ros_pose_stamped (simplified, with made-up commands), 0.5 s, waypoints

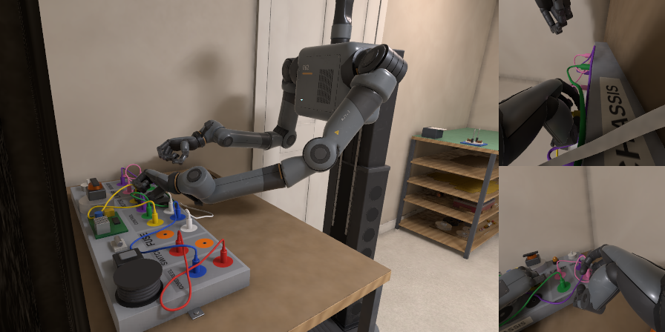R 590 -186 113, 51 56 -65, 82 -54 18, 9, tips 17 29 108, 26 64 109, 6 44 75, -13 40 67. L 719 -44 50, 83 -12 -55, -16 89 -43, 0, tips 9 -37 105, 25 -55 109, 6 -45 63, -14 -43 57. Base. Camera 763 863 408, -40 -87 -28, -91 41 4
right_pose: {position: {x: 0.5904, y: -0.1861, z: 0.1125}, orientation: {x: -0.781, y: -0.465, z: -0.400, w: 0.120}}
right_gripper: {position: 0.0088}
right_thumb: {thumb_x: 0.0172, thumb_y: 0.0287, thumb_z: 0.1080}
right_index: {index_x: 0.0255, index_y: 0.0642, index_z: 0.1089}
right_middle: {middle_x: 0.0056, middle_y: 0.0438, middle_z: 0.0750}
right_ring: {ring_x: -0.0131, ring_y: 0.0404, ring_z: 0.0668}
left_pose: {position: {x: 0.7194, y: -0.0436, z: 0.0495}, orientation: {x: -0.175, y: 0.863, z: -0.158, w: 0.447}}
left_gripper: {position: 0.0000}
left_thumb: {thumb_x: 0.0093, thumb_y: -0.0375, thumb_z: 0.1050}
left_index: {index_x: 0.0247, index_y: -0.0555, index_z: 0.1089}
left_middle: {middle_x: 0.0056, middle_y: -0.0447, middle_z: 0.0633}
left_ring: {ring_x: -0.0136, ring_y: -0.0434, ring_z: 0.0566}
base: {forward: 0.0000, left: 0.0000, turn_left: 0.000}

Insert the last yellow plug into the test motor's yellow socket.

right_pose: {position: {x: 0.5930, y: -0.1871, z: 0.1107}, orientation: {x: -0.781, y: -0.465, z: -0.399, w: 0.122}}
right_gripper: {position: 0.0091}
right_thumb: {thumb_x: 0.0172, thumb_y: 0.0288, thumb_z: 0.1080}
right_index: {index_x: 0.0252, index_y: 0.0642, index_z: 0.1095}
right_middle: {middle_x: 0.0056, middle_y: 0.0442, middle_z: 0.0751}
left_pose: {position: {x: 0.7200, y: -0.0431, z: 0.0486}, orientation: {x: -0.177, y: 0.867, z: -0.150, w: 0.442}}
left_thumb: {thumb_x: 0.0204, thumb_y: -0.0525, thumb_z: 0.0982}
left_index: {index_x: 0.0237, index_y: -0.0385, index_z: 0.0978}
left_middle: {middle_x: 0.0056, middle_y: -0.0446, middle_z: 0.0633}
left_ring: {ring_x: -0.0134, ring_y: -0.0423, ring_z: 0.0556}
base: {forward: -0.0001, left: 0.0000, turn_left: -0.001}
